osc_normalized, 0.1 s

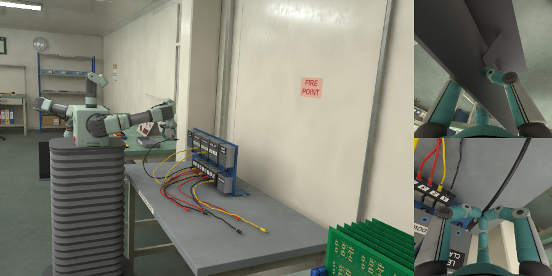R 528 50 213, 10 1 -100, -9 100 0, 3, tips 0 -11 133, 7 6 131, -7 5 133. L -64 677 51, -2 25 -97, 3 -97 -25, 0, tips 0 7 147, 5 -6 146, -4 -6 145. Base. Camera -198 -2078 650, 42 89 -18, 91 -41 6

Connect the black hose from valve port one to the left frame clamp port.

[0.070, 0.004, -0.045, 0.000, 0.000, 0.000, 1.00, 0.000, 0.000, 0.000, 0.000, 0.000, 0.000, 0.000, 0.000, 0.000, 0.000, 0.000, 0.000, 0.000, 0.000, 0.000, 0.19, 0.000, 0.000, 0.000, 0.000, 0.000, 0.000, 0.000, 0.000, 0.000, 0.000, 0.000, 0.000]
